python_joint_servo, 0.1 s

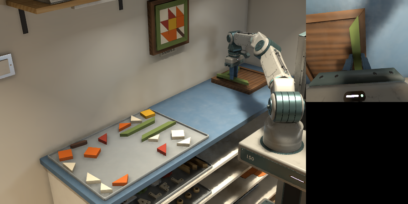R joints -40 -72 -140 38 -39 80 -26, -384 -554 62, 0 2 -100, 100 0 0, 25. Torso joints 441. Base. Camera 1295 624 918, -60 -67 -44, -73 69 -5
arm.servo_j([-0.697, -1.248, -2.444, 0.656, -0.677, 1.392, -0.459])
arm.gripper.move(0.025)
torso.move(0.441)
base.move(0.000, 0.000, 0.000)

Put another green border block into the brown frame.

arm.servo_j([-0.697, -1.250, -2.444, 0.658, -0.678, 1.388, -0.458])
arm.gripper.move(0.021)
